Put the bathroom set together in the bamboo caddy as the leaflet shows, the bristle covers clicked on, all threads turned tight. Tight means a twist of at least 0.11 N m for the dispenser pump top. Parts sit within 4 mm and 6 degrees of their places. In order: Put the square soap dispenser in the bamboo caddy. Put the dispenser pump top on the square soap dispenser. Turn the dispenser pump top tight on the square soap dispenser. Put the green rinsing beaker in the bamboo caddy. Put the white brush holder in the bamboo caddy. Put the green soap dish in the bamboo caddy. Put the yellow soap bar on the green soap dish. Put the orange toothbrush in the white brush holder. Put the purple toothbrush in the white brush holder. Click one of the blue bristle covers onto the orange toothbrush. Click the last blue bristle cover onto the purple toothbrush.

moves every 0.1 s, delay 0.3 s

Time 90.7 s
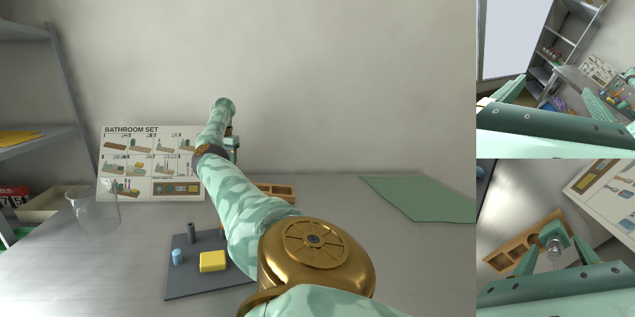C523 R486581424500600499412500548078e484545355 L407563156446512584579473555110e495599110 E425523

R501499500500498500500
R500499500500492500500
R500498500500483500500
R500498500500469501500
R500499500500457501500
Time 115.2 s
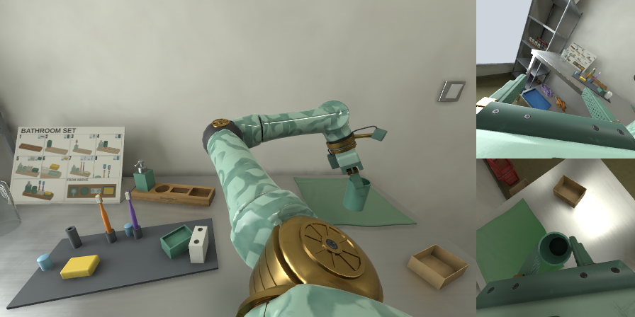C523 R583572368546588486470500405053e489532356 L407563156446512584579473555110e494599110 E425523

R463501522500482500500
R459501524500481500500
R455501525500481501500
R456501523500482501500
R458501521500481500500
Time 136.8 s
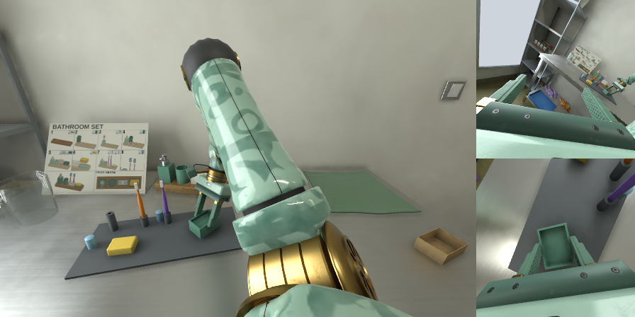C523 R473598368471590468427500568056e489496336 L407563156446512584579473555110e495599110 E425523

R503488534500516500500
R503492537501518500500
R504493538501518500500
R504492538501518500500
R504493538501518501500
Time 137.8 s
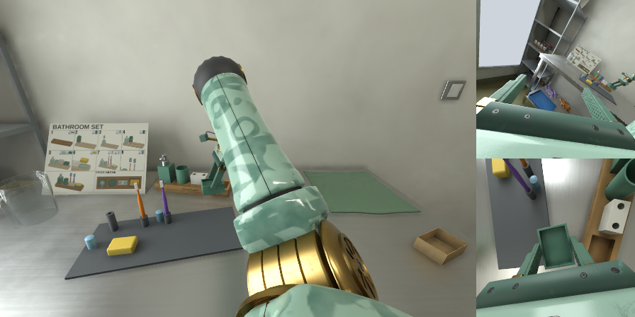C523 R476585401459591488474501597056e492502343 L407563156446512584579473555110e494599110 E425523

R505495538501518500500
R504503533501516500500
R504513527501514500500
R503521517
R502524507501503501500
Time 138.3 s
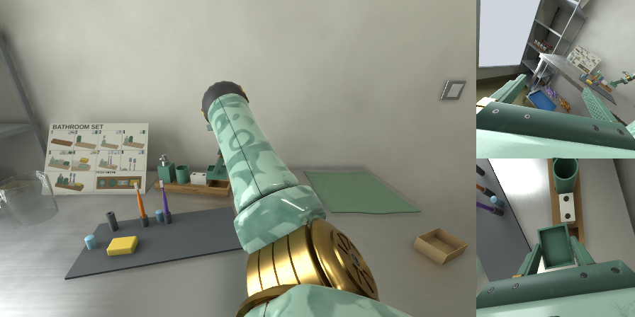C523 R478582423458591503508501600056e494514351 L407563156446512584579473555110e494599110 E425523

R501517502
R500507500
hold
hold
hold
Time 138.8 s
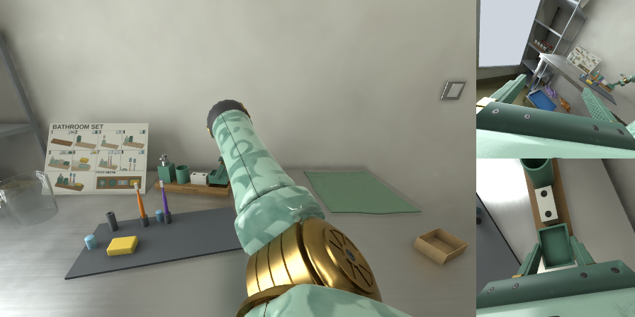C523 R479591427458590507516500599056e495521355 L407563156446512584579473555110e494599110 E425523

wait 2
R500506499
R500512499
R500514499
R500514499
R501514500
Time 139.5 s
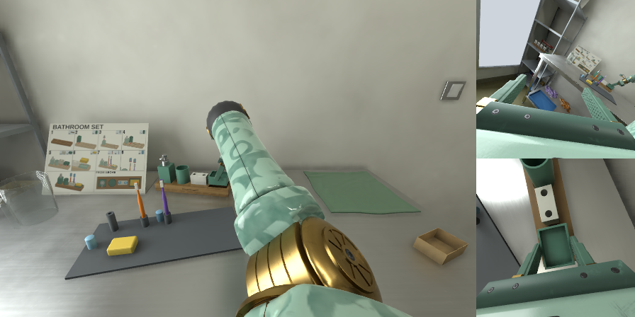C523 R479593427458590507516500599056e494521355 L407563156446512584579473555110e494599110 E425523

R501512500
R501507500
hold
hold
hold
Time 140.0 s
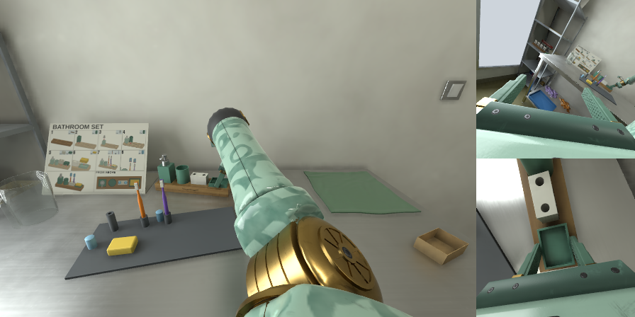C523 R478600427457590507516500599056e494525356 L407563156446512584579473555110e494599110 E425523

R500501500500500499520
hold
hold
hold
R500494499
R500484499
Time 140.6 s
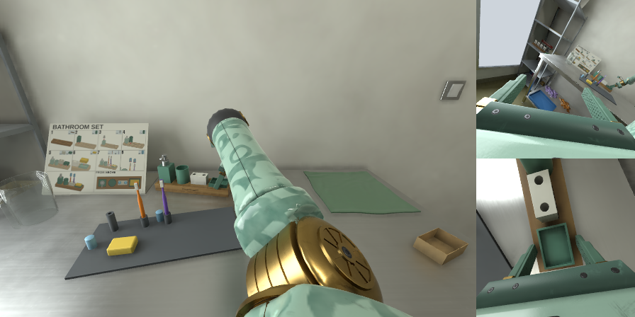C523 R478600427458591507516500599075e494525356 L407563156446512584579473555110e494599110 E425523

R501477489500499500500
R504478472500498500500
R505484458500497500500
R506493450500496500500
R505500446499496500500
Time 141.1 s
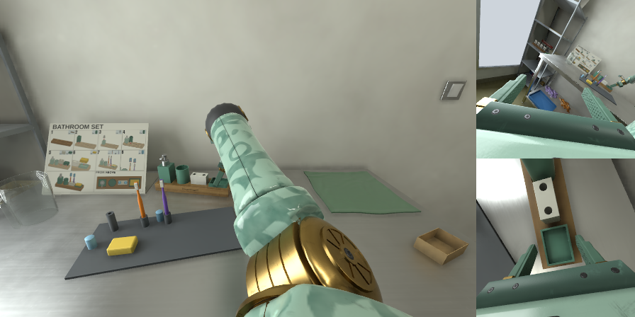C523 R479595425458591506515500599076e493521354 L407563156446512584579473555110e494599110 E425523

R503503445499496500500
R500503445499496499500
R496503445499495499500
R489503446498495499500
R483504448498495500500
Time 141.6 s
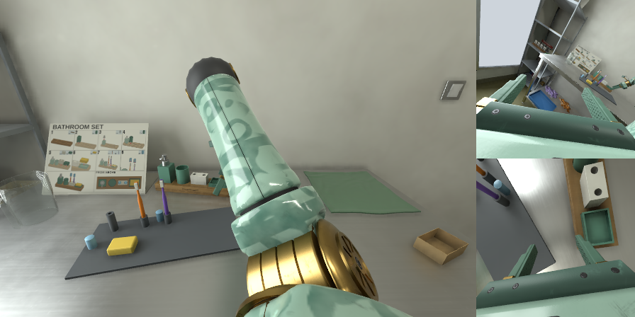C523 R481592400457590505510499600076e488501340 L407563156446512583579473555110e494599110 E425523

R477504451499494500500
R471503454499494500500
R464503459499495500500
R459504466499495500500
R455504472500495500500
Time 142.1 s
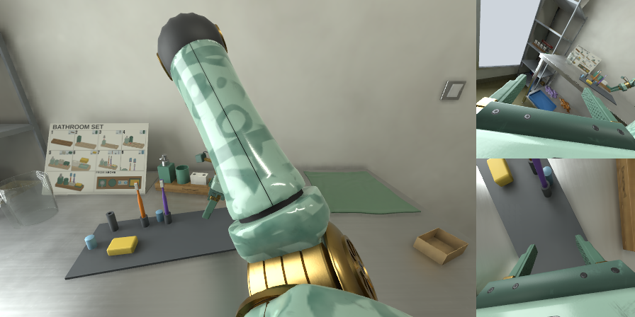C523 R474593373457590501501499600076e483490326 L407563156446512583579473555110e494599110 E425523

R452503478500496500500
R450502483500496500500
R448502487500496500500
R448502489499496501500e470522475
R447502491499496501500e471524476
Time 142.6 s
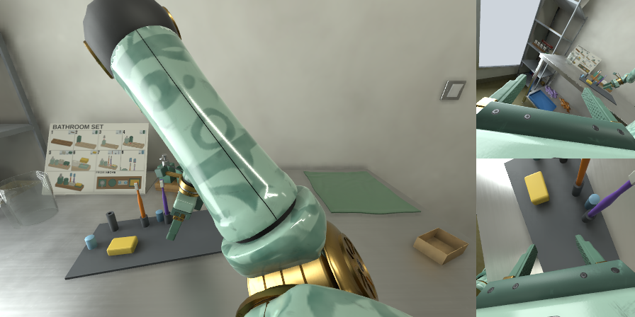C523 R451595356458591497493500600076e470490310 L407563156446512583579473555110e494599110 E425523

R452502492500496501500
R463501495500497501500
R476500497500498501500
R488500499
R496500500
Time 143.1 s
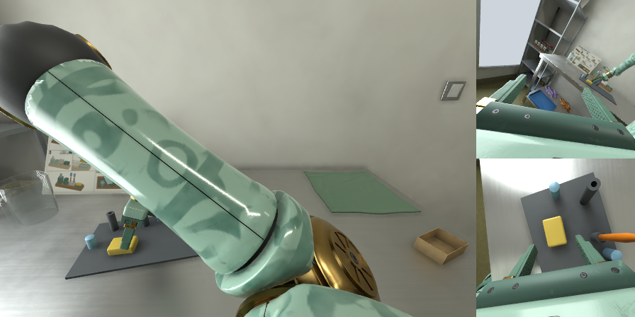C523 R423597349459591493484500599076e455502298 L407563156446512584579473555110e495599110 E425523

hold
hold
hold
hold
R503506501500501501500e496505498
